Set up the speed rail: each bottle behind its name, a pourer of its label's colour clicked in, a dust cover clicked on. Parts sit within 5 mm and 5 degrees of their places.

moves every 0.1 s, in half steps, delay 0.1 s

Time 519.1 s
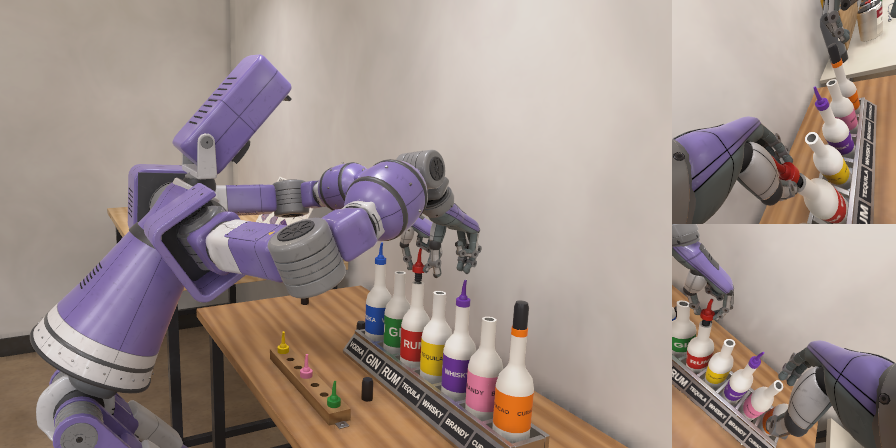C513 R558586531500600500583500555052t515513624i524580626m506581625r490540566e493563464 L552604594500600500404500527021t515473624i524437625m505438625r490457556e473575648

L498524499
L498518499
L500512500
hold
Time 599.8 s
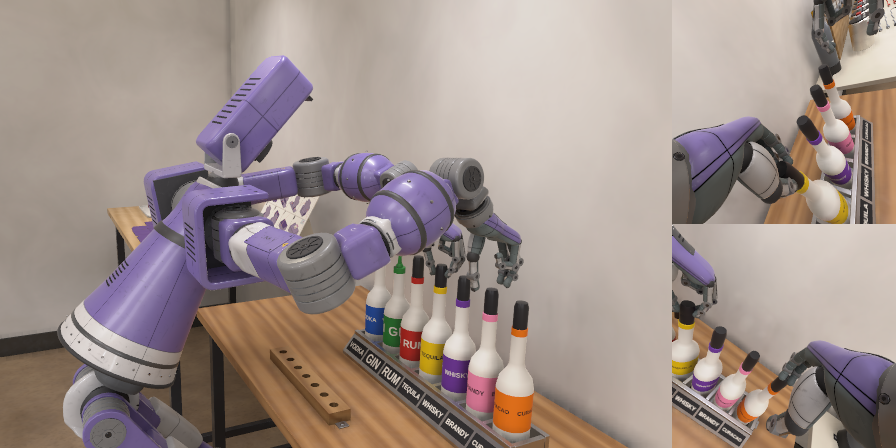C513 R573586514500600500588500547052t515514625i524581625m507581626r490541566e496569463 L562601576500600500405500531017t516471624i523438625m504439625r490457556e488559640

R471484503500496500500 Lt500501500i501499500m500499500
R455476504500492500500 L500500500t500501500i500498500m499499500
R441470506500490500500 Lt500501500i500498500m499498500
R427462508500488500500 Lt500501500i500498500m500498500
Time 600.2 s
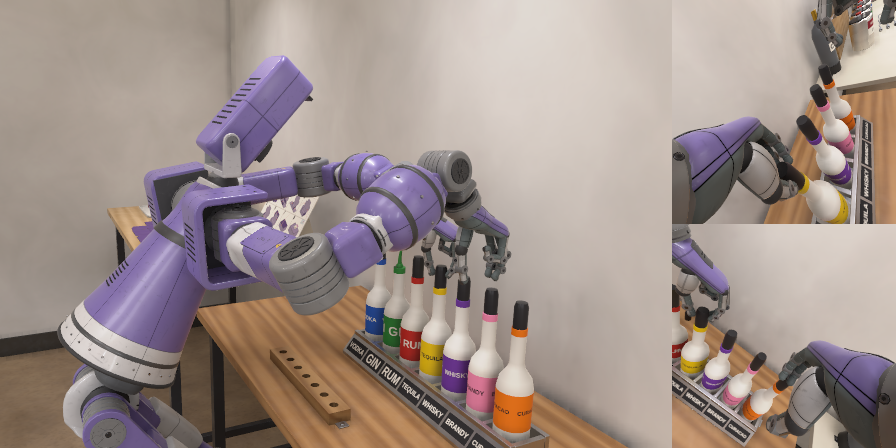C513 R566583514500600500586500551052t515514625i524581625m507581626r490541566e494568462 L562601576500600500405500531022t515474625i524436625m504437626r490457556e488559640

R418456508499488502500 L498498499t500505499i500494500m500493500r500501502
R412454509499488502500e481510488 L498488499t500511499i500489500m501488500r500501505
R412454509502486501500e485508495 L500478500t500515499i500487500m501487500r500501506
R412454509502486501500 L500474500t500509500m502491500r500501506
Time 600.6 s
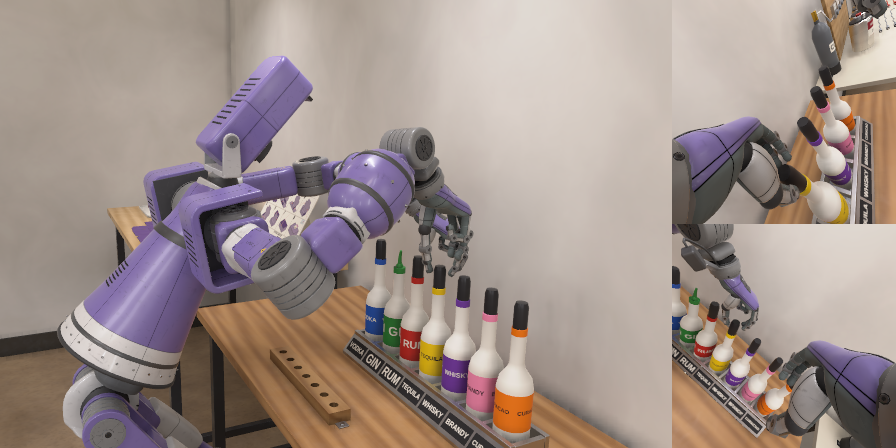C513 R546572517501600500580500559052t515514625i524581625m507581626r490541566e487570459 L562598576500600500405500531044t515484624i524425625m505425626r490458560e488558639

R415454508499488502500 L498472504t500503500r500501505
R427460508499488502500 L497470519t500498500r500501504
R438468507501490503500 L494472538500502500500
R454476506501492503500 L492476556
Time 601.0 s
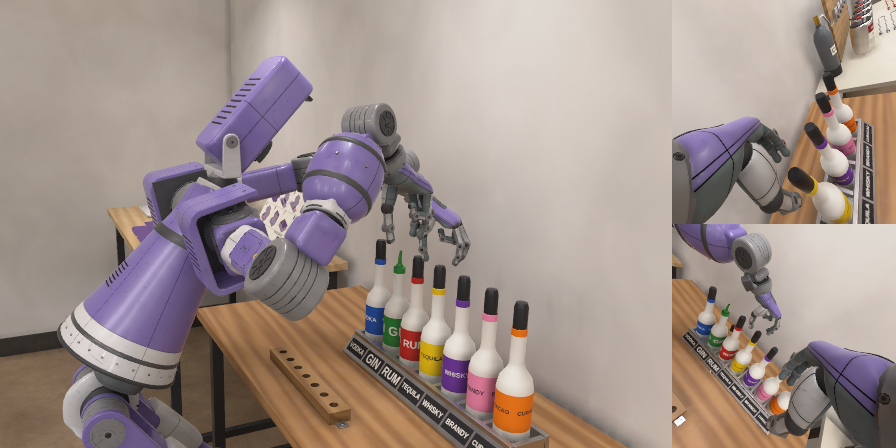C513 R532565518501600500576500565052t515514625i524581625m507581626r490541566e486570458 L562593579500600500405500531050t515486624i524421625m506421626r490460565e487556640

R470484505 L489478571499504502500e477494554
R486492502 L486474589499506502500e470490563
L483470604500508500500
L483468608500508500500
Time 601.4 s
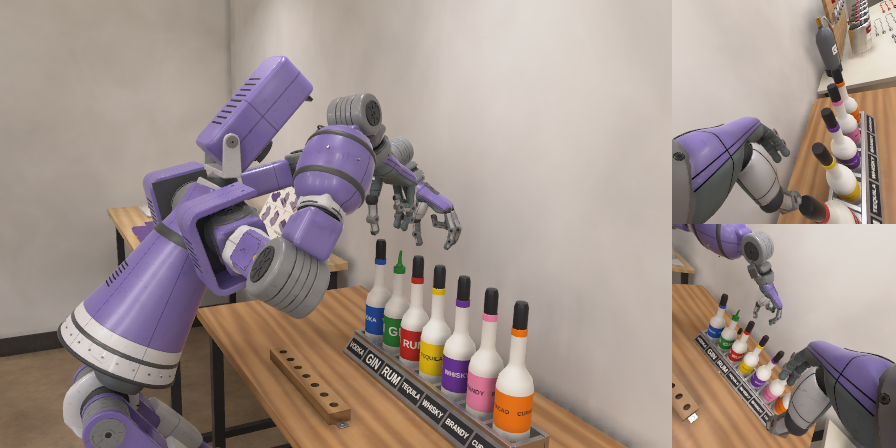C513 R527562518500600500574500567052t515514625i524581625m507581626r490541566e486569458 L559587598500600500407500536050t515486624i524421625m506421626r490460566e480554655

L484470611502506501500
L482470610502506501500
L482468610499506502500e462498548
L483468608499508502500e460496543
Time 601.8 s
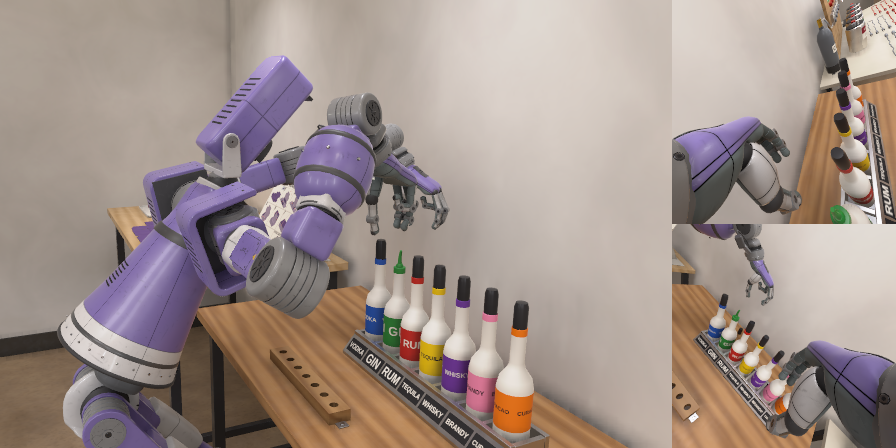C513 R527562518500600500574500567052t515514625i524581625m507581626r490541566e486569458 L555581618500600500408500539050t515486624i524421625m506421626r490460566e474555664

L483468608500508500500e463496537
L483468608500506500500
L483472604502506501500
L486474589502506501500
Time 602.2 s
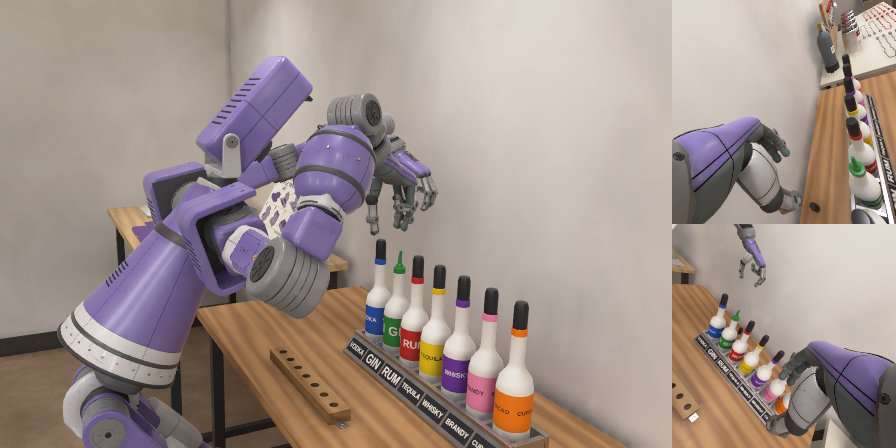C513 R527562518500600500574501567052t515514625i524581625m507581626r490541566e486569458 L552574641500600499410500544050t515486624i524421625m506421626r490460566e466554673

L489478575
L493484555500502500500
L494488538500502500500
L497494519
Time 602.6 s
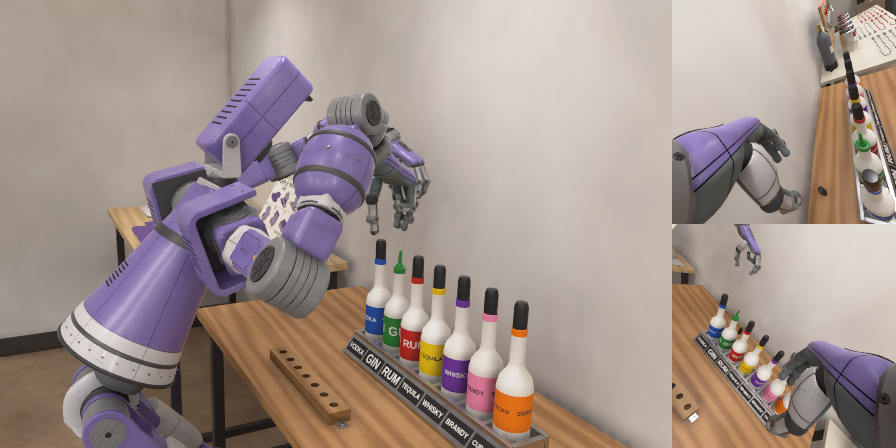C513 R527562518500600500574501567052t515514625i524581625m507581626r490541566e486569459 L550570656500600499412500547050t515486624i524421625m506421626r490460566e463554675

hold
hold
L500502500
R502508501e498504499 L500512500e504518500
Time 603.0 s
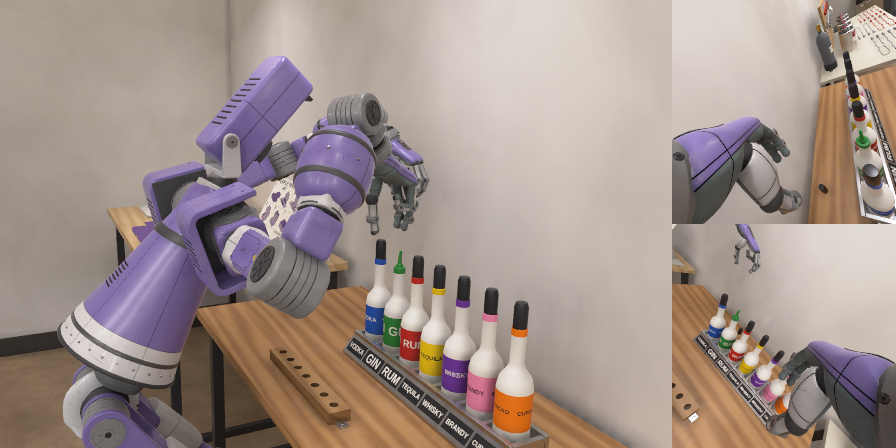C513 R527562518500600500574501567052t515514625i524581625m507581626r490541566e486569459 L549570657500600500412500547050t515486624i524421625m506421626r490460566e464553675

R502522501e492512498 L502526501e512542499
R502536501e487524495 L503540499e518562500
R502544501500498500500e477526493 L500546500499500502500e517570502
R500548500e469522491 L500548500e513568505
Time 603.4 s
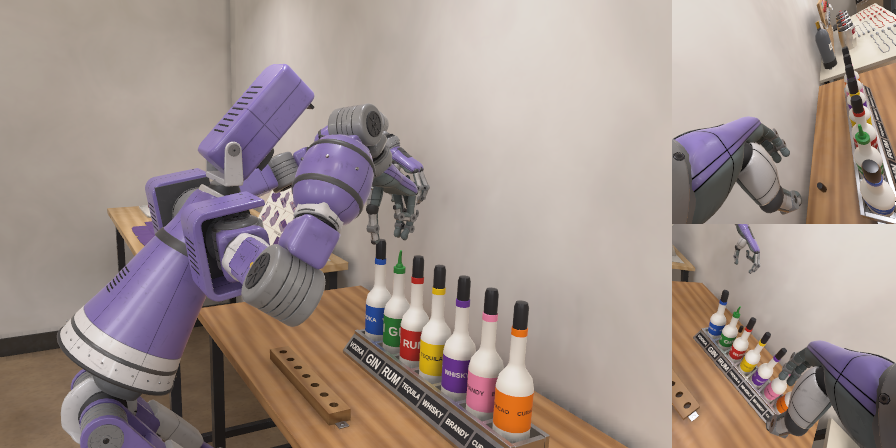C513 R527568519500600500574501567052t515514625i524581625m507581626r490541566e485572458 L550576657500600500412500547050t515486624i524421625m506421626r490460566e465561675

R499542502e476522495 L500542500e510556503
R500540500e481528497 L500540500e510554503
R500542500e487532498 L500542500e510558503
R500540500e487530498 L501542498e510556503
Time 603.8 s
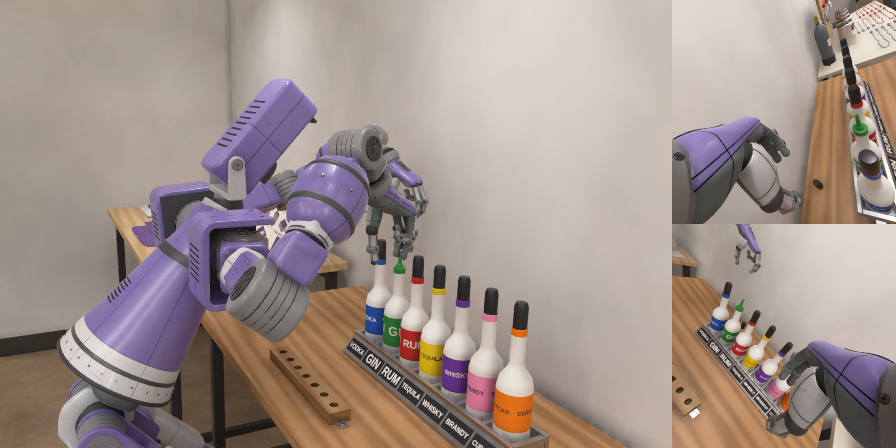C513 R527578519499600499574501568052t515514625i524581625m507581626r490541566e479579457 L550587657499600499412500547050t515486624i524421625m506421626r490460566e468577676

R500540500e485528499 L501540498e508552502
R500538500e488528501 L500536500e508548502
R500540500e488532501 L500540500e510552503
R500544500e488534501 L500544500e510558503
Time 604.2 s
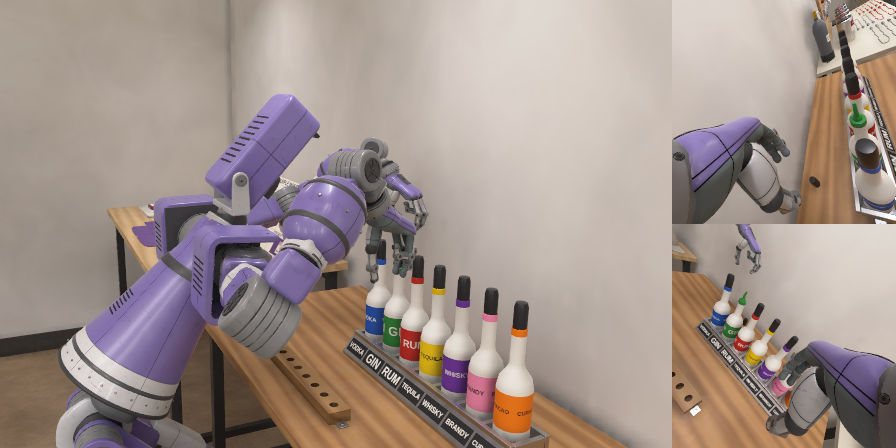C513 R527585519499600499574501568052t515514625i524581625m507581626r490541566e476583456 L550594657499600499412500547050t515486624i524421625m506421626r490460566e470585676

R500544500e487534500 L500542500e510556503
R500542500e488534501 L499542502e510556503
R500542500e487534503 L500542500e511556501
R500542500e487536503 L500542500e513556502
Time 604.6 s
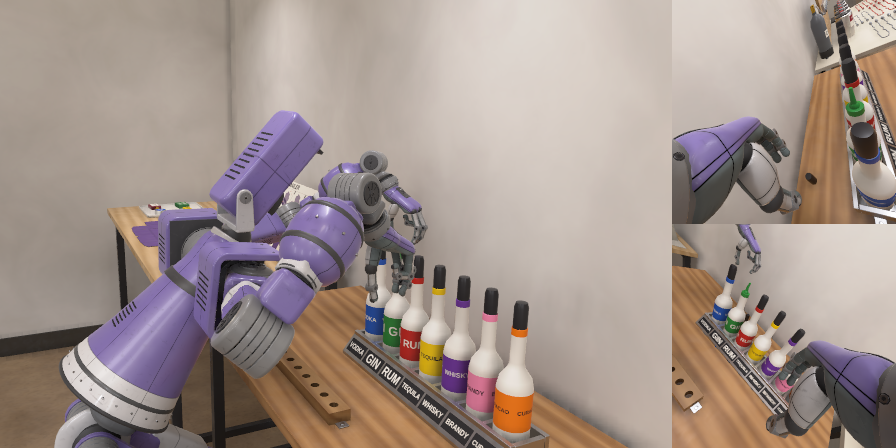C513 R527595519499600499574501568052t515514625i524581625m507581626r490541566e474591457 L550603657499600499412500547050t515486624i524421625m506421626r490460566e472597677

R498540499e492540503 L498540499e515558501
R498530499e502540505 L498528499501500498500e517550497
R498516499e501524503 L498512499e513532496
Le509514496
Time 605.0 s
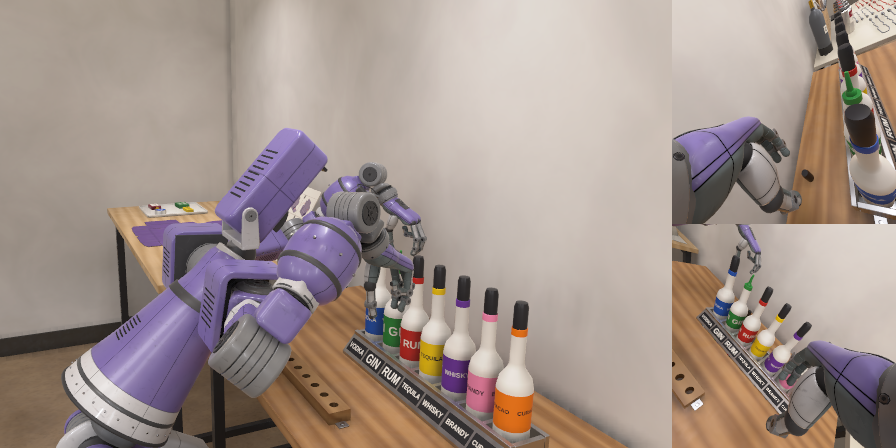C513 R527602519500600499574501568052t515514625i524581625m507581626r490541566e472599457 L550610657500600499412500547050t515486624i524421625m506421626r490460566e474609677

hold
R500502500
hold
hold
L507514499500502500500t500501500i500499500m500499499
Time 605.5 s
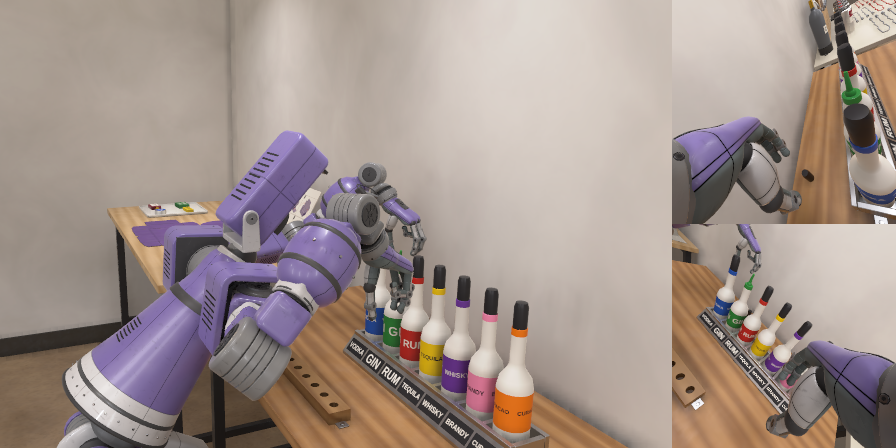C513 R527602519499600499574501568052t515514625i524581625m507581626r490541566e473600457 L549610657500600500412500547050t515486624i524421625m506421626r490460566e476611676

L514528498
L522544496500502500500m500499500
L530556495500504500500
L537574494
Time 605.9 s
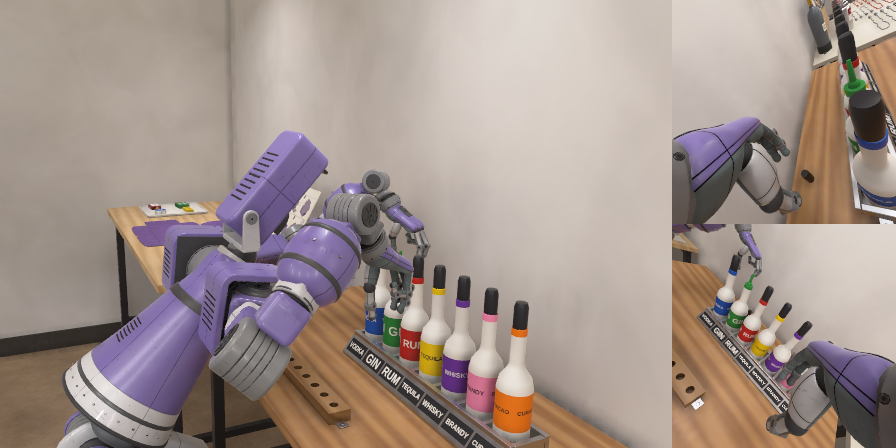C513 R527602519499600499574501568052t515514625i524581625m507581626r490541566e473600457 L553616656500600500412500548051t515486624i524420625m506420625r490460566e476613676

L544584493500504500500
L547590492500506500500
L548590493501506498500
L546592494501506498500
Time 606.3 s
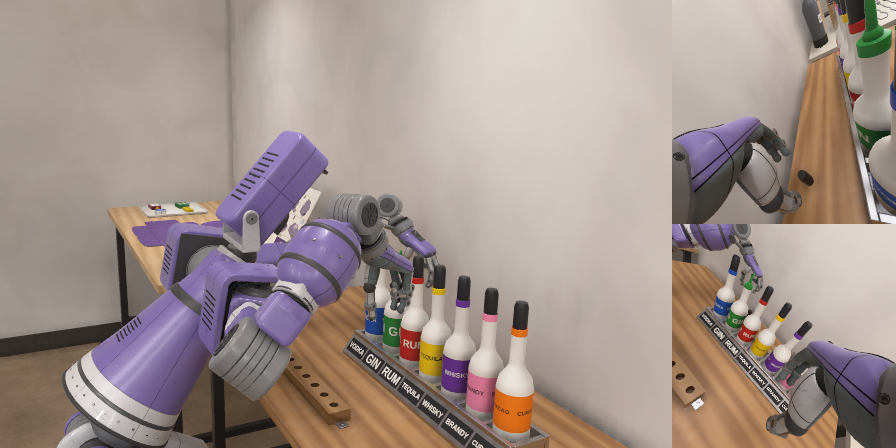C513 R527602519499600499574501568052t515514625i524581625m507581626r490541566e473600458 L562634655499600499414500552051t515486624i524420625m506420625r490460566e479621672

L544588493
L541578494500504500500
L534566495
L524546497501502498500
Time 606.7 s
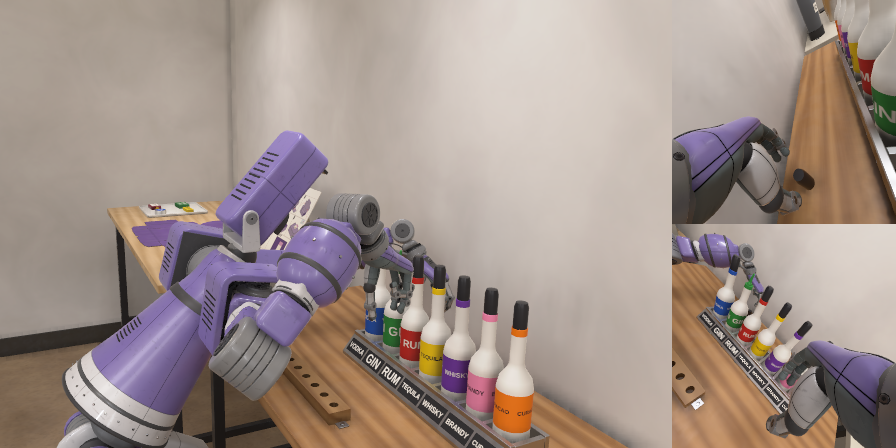C513 R527602519499600499574501568052t515514625i524581625m507581626r490541566e473600458 L572653653499600499416500555051t515486624i524420625m506420625r490460566e484627664

L517532497501502498500
L510516498
hold
L500500500
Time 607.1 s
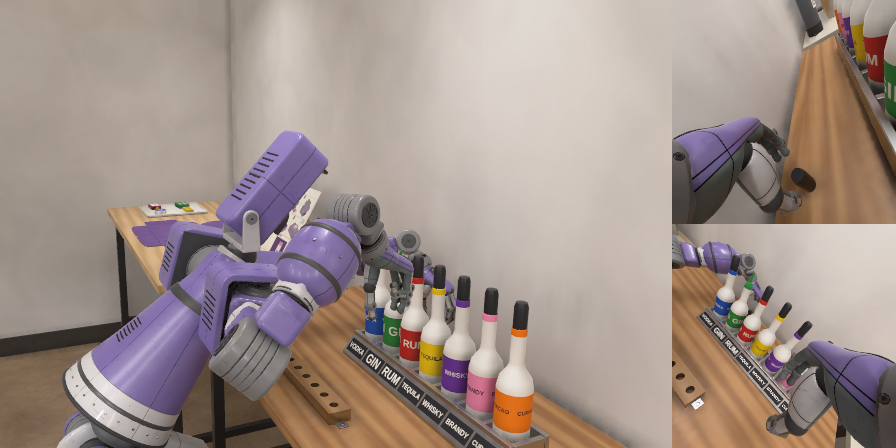C513 R527602519499600499574501568052t515514625i524581625m507581626r490541566e473600457 L574657653500600500417500555051t515486624i524420625m506420625r490460566e485627662

hold
L500502500t500497500i500503500m500503500
L499508497t500495500i500505500m500505500
L499518493m500505500
L500528491t500496500i500505500m500505500
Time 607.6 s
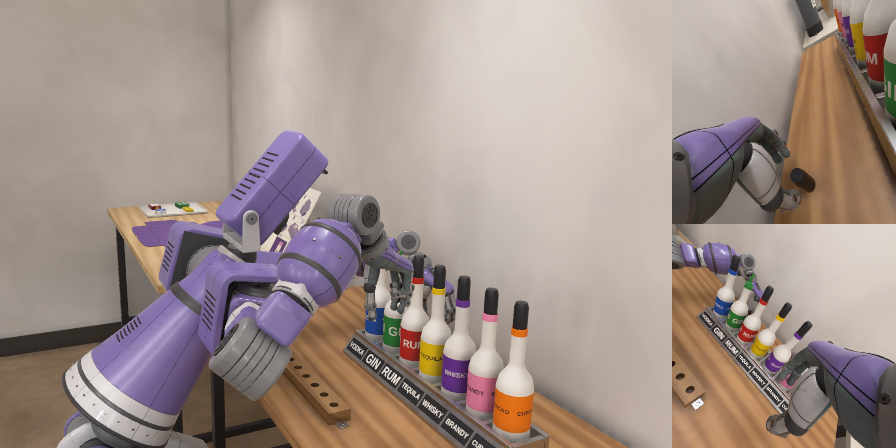C513 R527602519499600499574501568052t515514625i524581625m507581626r490541566e473600458 L574658652500600500417500555045t515483624i524424625m506423625r490460566e485628662

L501536494t500496500i500505500m500505500
L500536496i500505500m500505500
L501532498t500497500i500505500m500505500
L500522500t500497500i500505500m500505500
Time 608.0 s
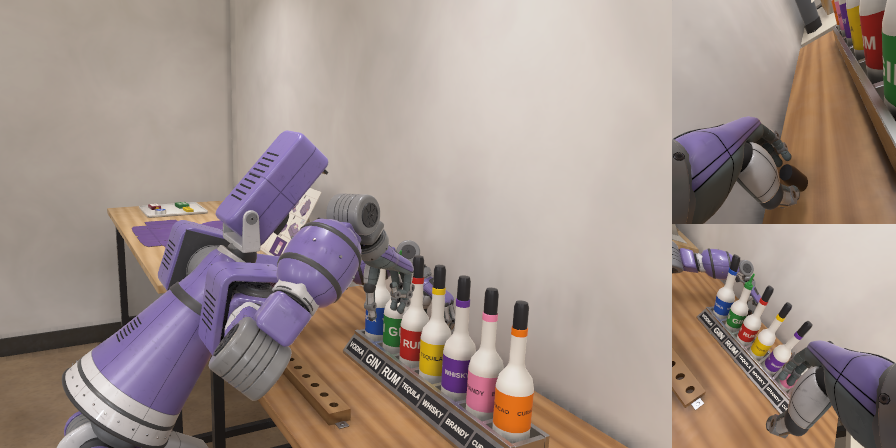C513 R527602519499600499574501568052t515514625i524581625m507581626r490541566e473600458 L574666651500600500417500555034t515479624i524430625m506430625r490460566e484632661

L500514500t500497500i500505500m500505500
Lt500496500i499505500m500505500
L500502500i499505500m500505500
Lt499496500i500505500m500505500
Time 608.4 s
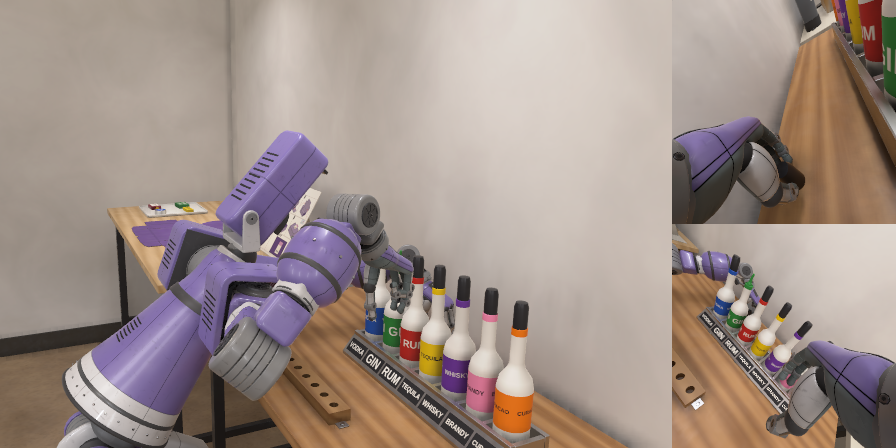C513 R527602519499600499574501568052t515514625i524581625m507581626r490541566e473600457 L574668651500600500417500555025t516475624i524436625m506436626r490460566e484633661

Lt499501500i500505500m500506500
Lt500495499i500502499m500502499
Lt502484496i499506498m500506497r500500498
Lt503473492i498509497m499509495r500500497
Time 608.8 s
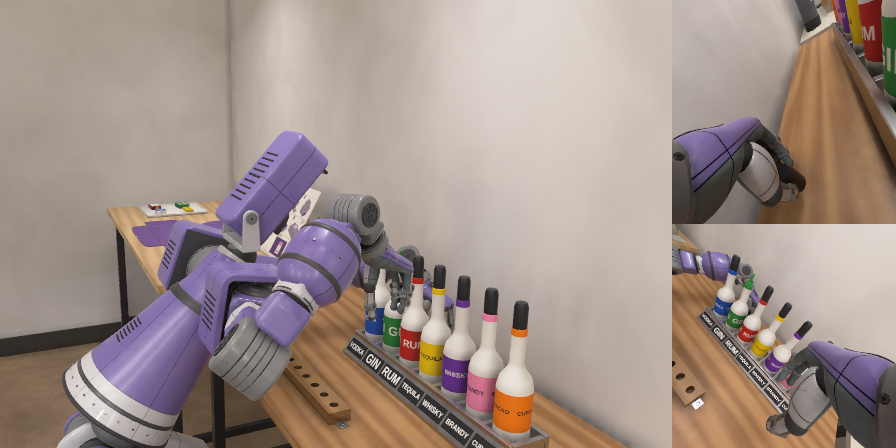C513 R527602519499600499574501568052t515514625i524581625m507581626r490541566e473600457 L574668651500600500417500555021t515475624i524439625m506439626r490460566e484633661

Lt503473491i498511496m499512494
Lt503474491i498514495m499514494r500500497
Li498515495r500500497
hold
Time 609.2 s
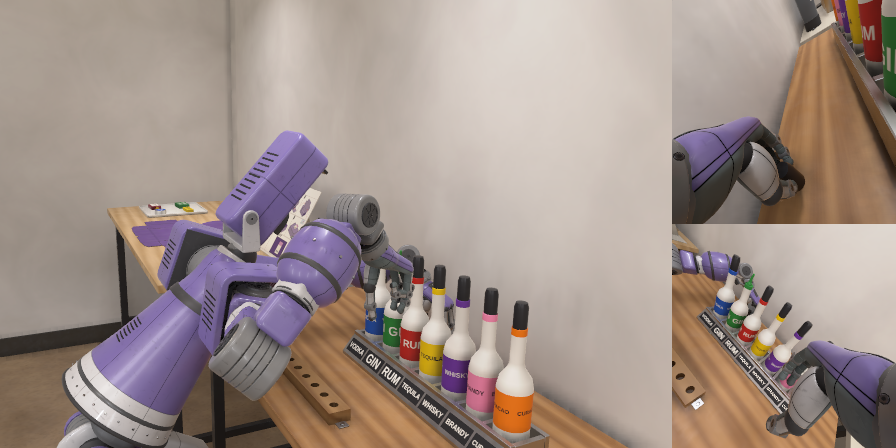C513 R527602519499600499574501568052t515514625i524581625m507581626r490541566e473600457 L574668651500600500417500555018t515472624i524439625m505439625r490460562e484633661

Lt503474491r500500497
L500498500
L500490500
L500482500r500499498
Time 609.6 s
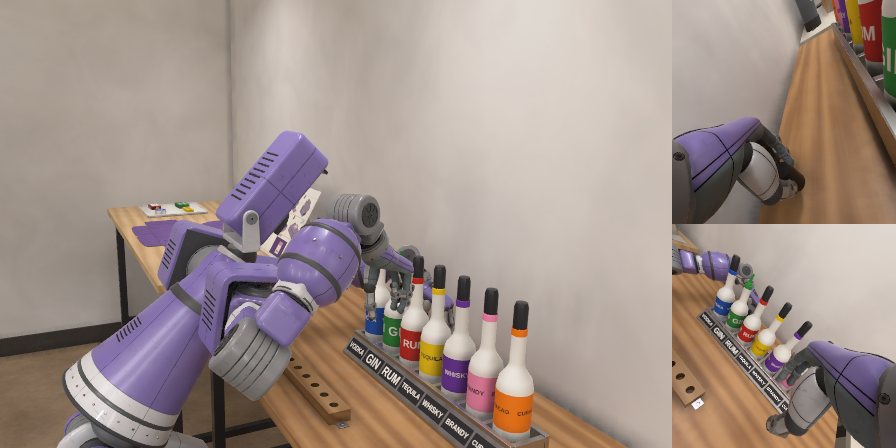C513 R527602519499600499574501568052t515514625i524581625m507581626r490541566e473600457 L574668651500600500417500555018t515473624i524439626m505440625r490460559e484633661

L500474500
L500468500
L496458498r500499499
L491452495500502500500e498476513
